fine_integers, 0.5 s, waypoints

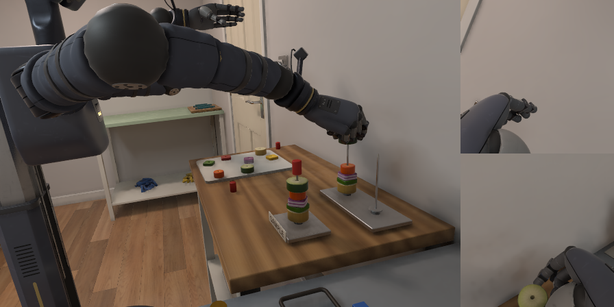R 659 -379 159, 55 36 -76, 57 -82 2, 23, tips 15 20 124, 15 69 125, 6 45 63, -10 42 56, -22 42 51. L 551 16 476, 67 -67 -31, -74 -57 -36, 96, tips 15 12 123, 21 -106 124, 4 -106 125, -13 -107 122, -28 -104 102. Camera 207 -906 324, 30 91 -28, 94 -33 -9
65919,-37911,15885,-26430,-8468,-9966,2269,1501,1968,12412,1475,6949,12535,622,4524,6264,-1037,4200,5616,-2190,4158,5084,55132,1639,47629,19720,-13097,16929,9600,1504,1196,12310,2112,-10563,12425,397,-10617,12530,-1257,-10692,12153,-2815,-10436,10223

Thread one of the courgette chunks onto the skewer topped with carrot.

65977,-37891,12051,-26433,-8449,-9963,767,1604,3106,12224,1642,5941,12277,623,4444,6306,-1059,4220,5605,-2118,4075,5127,55155,1660,47617,19716,-13101,16934,9600,1503,1195,12310,2112,-10563,12425,397,-10616,12531,-1257,-10692,12153,-2815,-10436,10223
